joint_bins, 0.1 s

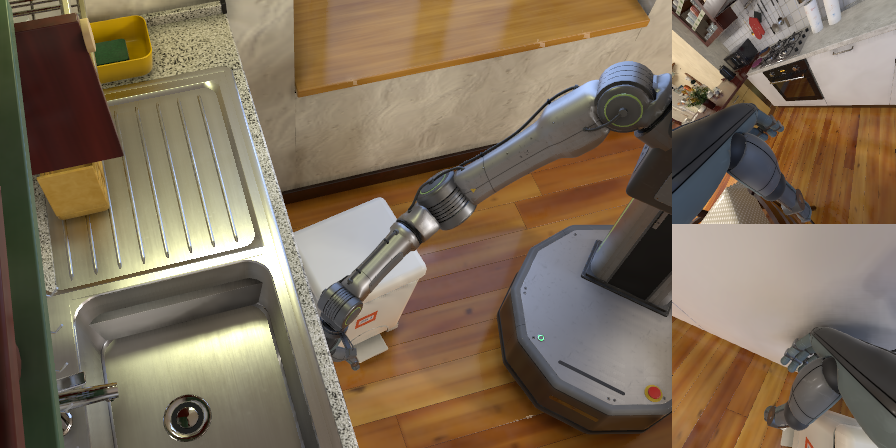R joints 21 36 54 36 -65 38, 615 -569 483, -13 44 -89, 62 -66 -42, 70, tips 18 10 148, 25 101 149, 5 96 149, -15 101 145, -33 105 130. L joints 22 136 124 119 -54 37, 444 407 1194, 0 0 -100, -100 0 0, 114, tips 18 13 147, 25 -124 148, 5 -124 149, -15 -125 145, -33 -123 122. Torso joints 592. Camera 1197 -324 2241, -46 -22 -86, -48 88 4

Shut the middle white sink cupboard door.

120 128 145 126 122 136 199 128 126 128 128 130 128 128 131 128 128 130 128 128 130 128 129 127 128 127 127 128 255 128 128 128 128 128 128 128 128 128 128 128 128 128 128 128 128
